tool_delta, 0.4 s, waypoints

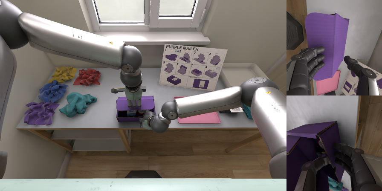R 8 663 340, -26 81 53, -10 52 -85, 1, tips 0 -12 143, 23 7 145, 0 7 145, -23 7 145. L -43 514 384, -1 95 31, -2 -31 95, 50, tips 0 35 145, 23 -33 146, 0 -33 147, -23 -33 147. Base. Head 0 52. Camera 1480, 0 79 61, 100 0 0

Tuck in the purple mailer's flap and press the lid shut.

R497502499502502503499t500513494i500491496m500496499r500490496 L503501501500500500499t500500500i500500501m500500500r500500500 B500500499 E499499
